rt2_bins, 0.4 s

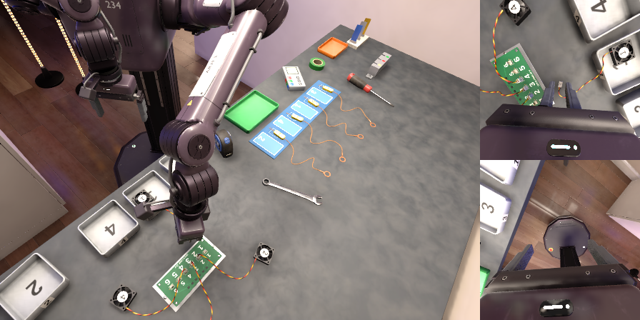R 303 52 97, 0 0 -100, 0 -100 0, 110. L 596 267 36, 8 -20 -98, -93 -36 0, 21. Camera 822 373 656, -59 2 -81, -7 99 8

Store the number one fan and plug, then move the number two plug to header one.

0 128 128 128 128 128 128 0 128 128 113 128 128 118 207
